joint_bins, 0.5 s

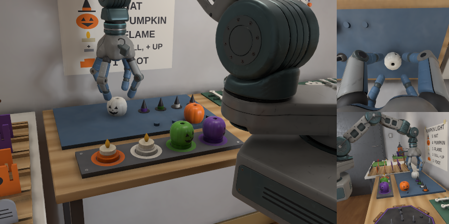R joints -51 56 46 75 0 59 -31, 641 82 85, 0 0 -100, 90 43 0, 72, tips 0 -45 157, 46 0 157, 0 46 157, -46 0 157. Torso joints 575. Camera -85 557 377, 67 -63 -38, -67 -74 4

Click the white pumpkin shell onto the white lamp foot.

121 136 144 125 128 115 127 115 128 128 128 128 128 128 128 128 128 128 128 128 128
